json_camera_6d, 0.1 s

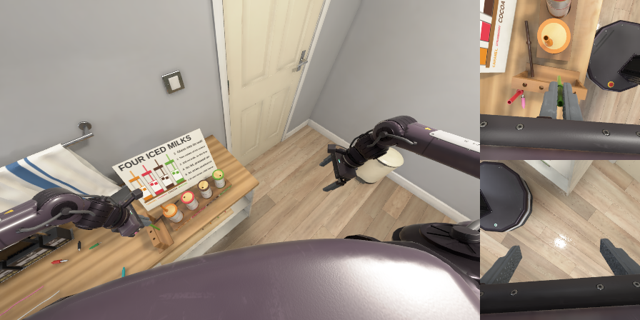R 353 67 665, -26 52 81, 17 -80 57, 110. L -354 233 605, 15 45 88, 70 58 -42, 7. Base. Camera 832, 0 -58 -82
{"right": {"position": [0.353, 0.067, 0.665], "rotation": [-0.950, -0.288, -0.119, 0.172, -0.803, 0.571], "gripper": 0.110}, "left": {"position": [-0.354, 0.233, 0.605], "rotation": [0.699, -0.678, 0.227, 0.699, 0.581, -0.416], "gripper": 0.007}, "base": [0.000, 0.000, 0.000]}

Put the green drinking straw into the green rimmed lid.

{"right": {"position": [0.352, 0.066, 0.665], "rotation": [-0.950, -0.288, -0.119, 0.172, -0.803, 0.571], "gripper": 0.110}, "left": {"position": [-0.348, 0.209, 0.578], "rotation": [0.699, -0.677, 0.229, 0.699, 0.580, -0.419], "gripper": 0.004}, "base": [0.000, 0.000, 0.000]}
